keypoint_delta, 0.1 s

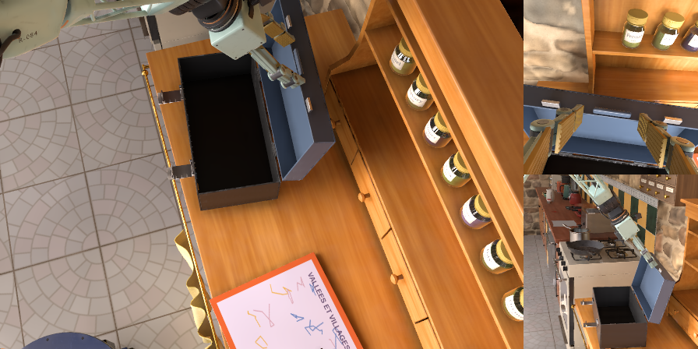R 100 1012 697, 60 80 11, 18 0 -98, 100. Camera 1358, 4 92 38, 100 -4 0

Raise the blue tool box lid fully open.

R489488497494500540508500461
